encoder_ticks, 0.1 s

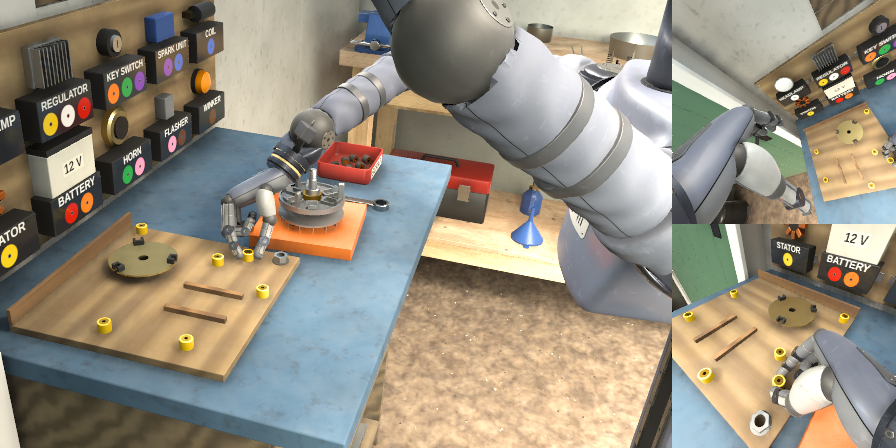R joints 93 37 -109 94 82 -25 59, 593 -27 26, -15 54 -83, 96 26 0, 6, tips 16 30 124, 16 59 126, 6 43 73, -10 40 65, -21 39 58. L joints 125 20 -75 65 -100 104 -132, 579 119 443, 0 0 -100, -100 -9 0, 96, tips 15 12 123, 21 -106 124, 4 -106 125, -13 -107 122, -28 -104 102. Torso joints 603. Base. Camera 331 877 570, 12 -88 -46, -98 -17 6
3104,2470,811,3122,2986,1768,2724,6,16,30,124,16,59,126,6,43,73,-10,40,65,-21,39,58,3472,2280,1189,2792,916,3232,542,96,15,12,123,21,-106,124,4,-106,125,-13,-107,122,-28,-104,102,603,0,0,2048

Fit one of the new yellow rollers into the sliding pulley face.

3118,2466,812,3124,2992,1747,2717,0,16,39,121,17,51,123,6,43,70,-9,40,62,-20,39,56,3472,2281,1190,2792,916,3232,542,96,15,12,123,21,-106,124,4,-106,125,-13,-107,122,-28,-104,102,603,0,0,2048
